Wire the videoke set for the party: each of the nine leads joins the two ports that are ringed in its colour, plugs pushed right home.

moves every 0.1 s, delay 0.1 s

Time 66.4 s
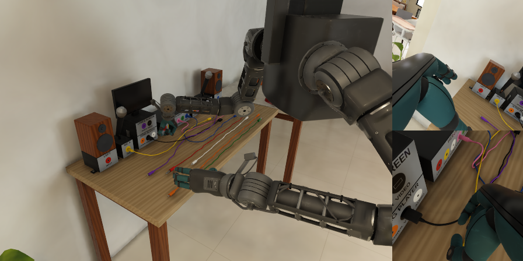C527 R457661545456588483539536585008t517530606i518564608m507544574r490540566e559614545 L500618414477544587597516518096t515512623i521394624m504394625r487393622e612589332

R530504483507471505500e547484526
R530504483506471505500e544480526
R530503483506471506500e540476526
R529503484506471506500e536472526
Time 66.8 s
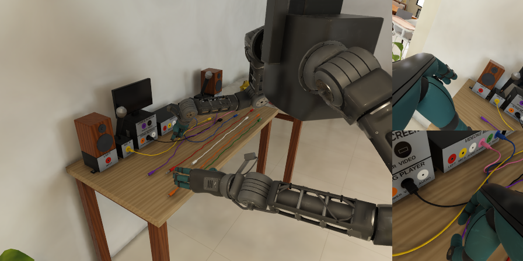C527 R471663537458587473496528596008t517530606i518564608m507544574r490540566e577605557 L500618414477544587597516518096t515512623i521394624m504394625r487393622e612589332

R530504484507471505500e531470526
R529503483507471506500e526468525
R529503483506471506500e522467523
R529503483506472505500e518467521
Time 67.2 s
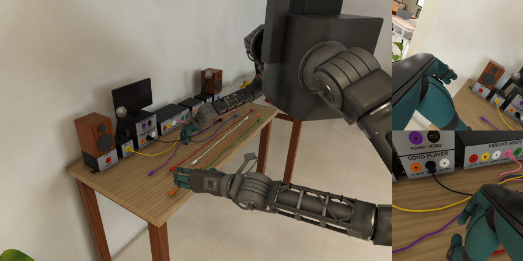C527 R483664530464587466454516587008t517530606i518564608m507544574r490540566e589592568 L500618414477544587597516518096t515512623i521394624m504394625r487393622e612589332

R529504484506472505500e513469519
R527504485506471506500e510472516
R524505486506473506500e507477513
R519511489505480504500
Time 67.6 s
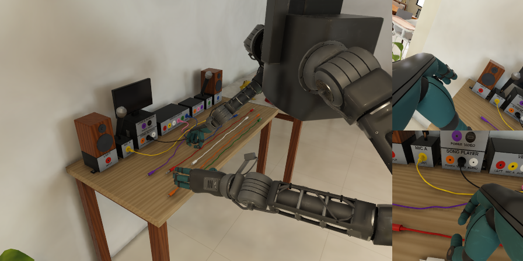C527 R495666524472588461422503562008t517530606i518564608m507544574r490540566e593580575 L500619414477544587597516518096t515512623i521394624m504394625r487393622e612589332

R514519492503488502500
R508523495
R503522498500499500500
R500514500
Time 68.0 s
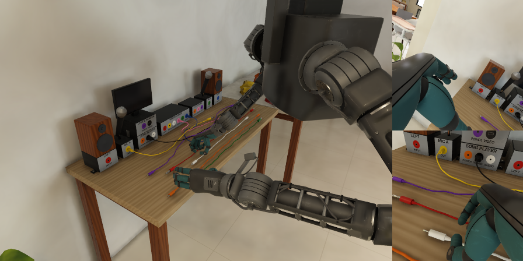C527 R500675521475588461415500553008t517530606i518564608m507544574r490540566e595583571 L500619413477544587597516518096t515512623i521394624m504394625r487393622e612589332

hold
hold
R500500500
R499501499t500505500i500495500
R497507496500501500500
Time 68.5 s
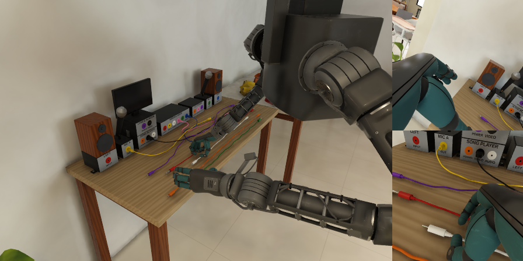C527 R499676521475588460415500553008t517530606i518564608m507544574r490540566e595584571 L500619414477544587597516518096t515512623i521394624m504394625r487393622e612589332

R495513493500502500500
R495514492499502501500i500495500
R497512496i500495500e499511491
R500507499500501500500t500501500e498505497
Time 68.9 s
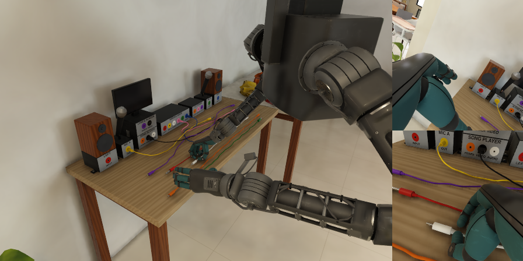C527 R498681518474588460416500555001t517535606i518558608m507544574r490540566e595590566 L500618413477544587597516518096t515512623i521394624m504394625r487393622e612589332

Rt500502500i501495500
R501503500
Rt500499500i500501500
Rt500502499i500498499
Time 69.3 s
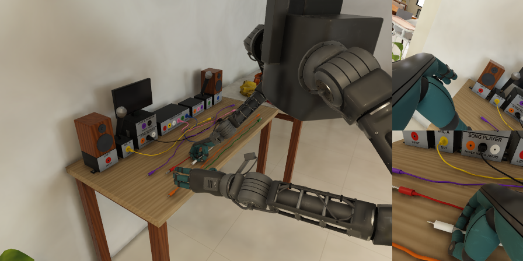C527 R497681519473588461417500555000t518536606i519554608m507544574r490540566e595590566 L500619414477544587597516518096t515512623i521394624m504394625r487393622e612589332

Rt500504498i501496498m500500497r500500497
hold
Rm500500497r500500497
Rm500500497r500500497
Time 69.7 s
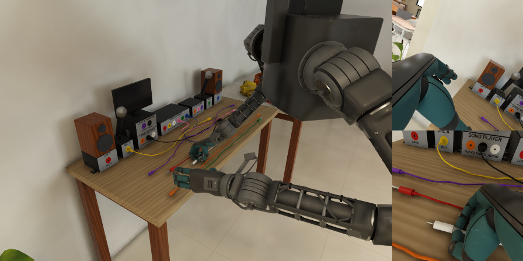C527 R497681519473588461417500555000t519536605i520553607m507544571r490540563e595590566 L500619414477544587597516518096t515512623i521394624m504394625r487393622e612589332

R501498500
R501494500m500500497r500500497
R500488500i500497499m500500497r500501497
R500485500t500502499i500498499m500500497
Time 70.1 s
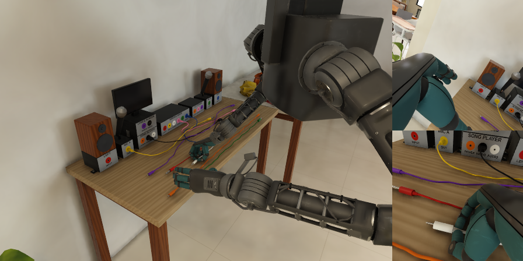C527 R498680519474588461417500555000t518536606i520553607m507544568r490540560e595589567 L500619413477544587597516518096t515512623i521394624m504394625r487393622e612589332

R500483500r500502499
R500485500t500502500i500498499m500500501r500501501
R500490500
hold
